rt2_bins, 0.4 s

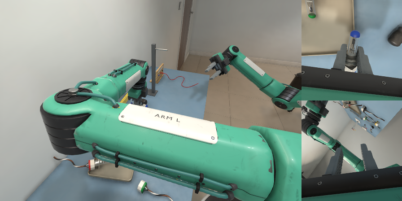R 584 -21 1012, -33 91 -25, -54 -40 -74, 36. L 635 362 891, 7 4 -100, 71 -70 2, 20. Camera 102 514 1353, 73 -30 -62, -39 -92 -1

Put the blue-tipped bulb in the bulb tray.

0 128 128 128 128 128 128 171 121 168 96 127 128 147 255
